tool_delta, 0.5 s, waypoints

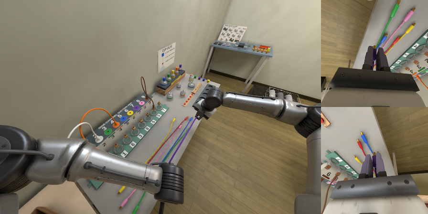R 233 504 402, -10 98 15, 64 18 -75, 12. L -11 504 53, -20 98 4, -92 -20 33, 12. Base. Camera 613, 0 73 69, 100 0 0

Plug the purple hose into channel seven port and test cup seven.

R496487479502468525488 L444498474498468472488 B500500500
